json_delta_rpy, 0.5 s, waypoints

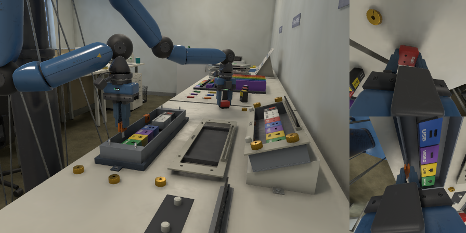R 292 -97 875, 0 0 -100, 100 0 0, 13. L 536 515 827, 0 0 -100, -89 -46 0, 44. Base. Camera 664 -804 1118, -27 92 -27, 96 28 2

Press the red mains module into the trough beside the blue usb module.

{"right": {"position": {"x": 0.3, "y": 0.1, "z": -2.8}, "grip": 0.10}, "left": {"rotation": {"roll": -0.1, "pitch": 0.0, "yaw": 0.0}, "grip": 0.36}, "base": {"forward": 0.0, "left": 0.1, "turn_left": 0.0}}
